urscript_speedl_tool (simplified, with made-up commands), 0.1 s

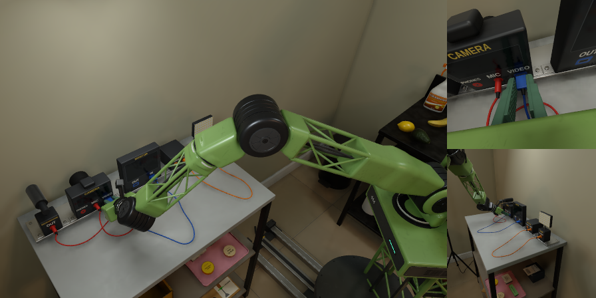R -336 958 802, -57 52 63, 74 -1 67, 19. Base. Camera 1000, 5 65 76, 100 -7 0

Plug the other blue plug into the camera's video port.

speedl(in_tool([0.010, 0.001, 0.017, 0.00, 0.00, 0.00]), a=5)
rq_move(255)
set_base([0.000, 0.000, 0.00])
